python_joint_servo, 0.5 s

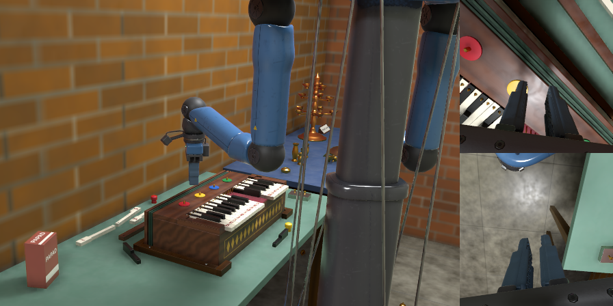R joints -10 -3 114 0 -112 24, 404 -159 186, 0 0 -100, 24 97 0, 15. L joints 39 -8 116 1 -109 -123, 316 401 167, 0 -1 -100, 100 9 0, 26. Torso joints 785. Base. Camera -1197 371 677, 96 -5 -27, -4 -100 4
right.servo_j([-0.173, -0.045, 1.998, 0.001, -1.953, 0.421])
right.gripper.move(0.015)
left.servo_j([0.676, -0.136, 2.027, 0.013, -1.896, -2.155])
left.gripper.move(0.026)
torso.move(0.785)
base.move(0.000, 0.000, 0.000)

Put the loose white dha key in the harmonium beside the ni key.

left.servo_j([0.931, 0.036, 1.801, 0.002, -1.835, -2.040])
left.gripper.move(0.027)
